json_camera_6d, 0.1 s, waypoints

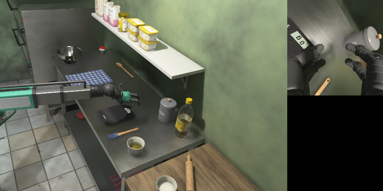R -63 47 1522, 55 32 77, 83 -33 -45, 44, tips 19 -30 147, 18 30 147, -18 30 147, -18 -30 147. Camera 1039, 9 -82 -56
{"arm": {"position": [-0.063, 0.047, 1.522], "rotation": [-0.110, -0.889, 0.445, 0.830, -0.328, -0.451], "gripper": 0.044, "thumb": [0.019, -0.030, 0.147], "index": [0.018, 0.030, 0.147], "middle": [-0.018, 0.030, 0.147], "ring": [-0.018, -0.030, 0.147]}}

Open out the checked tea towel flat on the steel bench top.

{"arm": {"position": [-0.092, 0.017, 1.562], "rotation": [-0.114, -0.893, 0.435, 0.834, -0.324, -0.446], "gripper": 0.044, "thumb": [0.019, -0.031, 0.147], "index": [0.018, 0.031, 0.147], "middle": [-0.018, 0.031, 0.147], "ring": [-0.018, -0.030, 0.147]}}
